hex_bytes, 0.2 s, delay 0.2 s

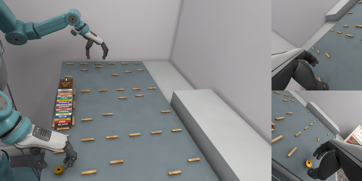R -171 454 333, 0 100 0, 98 0 18, 39, tips 15 20 124, 24 73 125, 7 74 125. L -172 410 975, 0 100 -1, -97 0 -24, 66, tips 15 -7 124, 21 -87 126, 4 -87 125. Base. Camera 512, 5 52 85, 99 -10 0

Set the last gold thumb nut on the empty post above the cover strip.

81481288780080080097F800800800800800800800800800800800800800800800519800800800800800800800800800800800800
